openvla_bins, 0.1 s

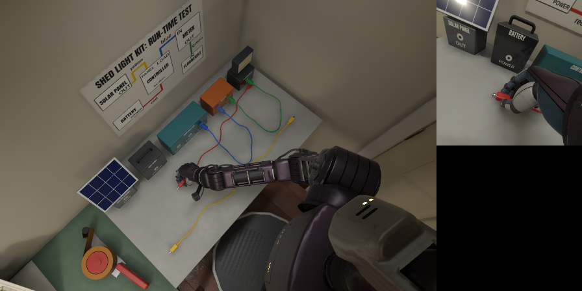R -130 131 1079, -32 51 80, -69 -70 18, 9, tips 12 27 104, 22 47 106, 6 50 105, -8 34 49, -18 34 44. Base. Camera 1075, 0 -33 -94

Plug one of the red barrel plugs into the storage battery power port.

128 129 121 125 129 128 0 129 126 130 128 129 129 128 129 129 128 129 127 128 129 128 128 128 128
